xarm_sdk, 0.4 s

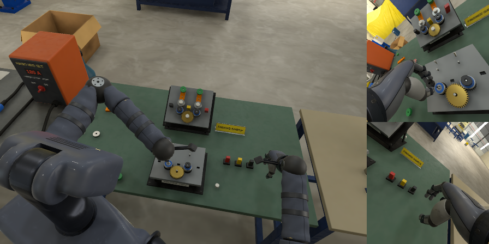R 621 -323 133, 0 0 -100, 94 34 0, 48, tips 15 15 124, 24 78 126, 6 78 125, -10 40 65, -21 39 59. L 445 59 131, -1 0 -100, -78 -62 0, 17, tips 15 -30 124, 24 -62 126, 6 -61 125, -10 -42 56, -22 -42 51. Base. Camera 12 -259 938, 58 33 -74, 53 -85 4
right.set_servo_cartesian([620.7, -323.4, 132.6, 179.8, 0.0, 110.0])
right.set_gripper_position(425)
right.move_thumb(15.3, 15.4, 124.3)
right.move_index(24.2, 78.4, 125.7)
right.move_middle(6.4, 78.4, 125.1)
right.move_ring(-9.8, 39.7, 65.5)
right.move_little(-21.4, 39.3, 59.4)
left.set_servo_cartesian([445.4, 58.7, 130.9, 179.9, 0.4, -51.4])
left.set_gripper_position(150)
left.move_thumb(14.5, -29.8, 124.3)
left.move_index(23.9, -62.3, 125.8)
left.move_middle(6.4, -61.3, 124.9)
left.move_ring(-10.0, -41.9, 56.1)
left.move_little(-21.9, -41.9, 50.7)
base.move(0.0, 0.0, 0.0)

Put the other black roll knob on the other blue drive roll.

right.set_servo_cartesian([620.7, -322.7, 132.8, 179.8, 0.0, 110.0])
right.set_gripper_position(428)
right.move_thumb(15.4, 14.7, 124.3)
right.move_index(23.4, 78.8, 124.8)
right.move_middle(6.4, 78.5, 125.0)
right.move_ring(-9.9, 39.9, 65.1)
right.move_little(-21.3, 39.2, 59.1)
left.set_servo_cartesian([443.2, 46.9, 123.7, 179.9, -0.1, -51.7])
left.set_gripper_position(18)
left.move_thumb(16.6, -46.0, 119.4)
left.move_index(23.0, -52.2, 122.7)
left.move_middle(5.7, -55.3, 122.6)
left.move_ring(-10.5, -41.3, 56.9)
left.move_little(-21.5, -42.0, 50.5)
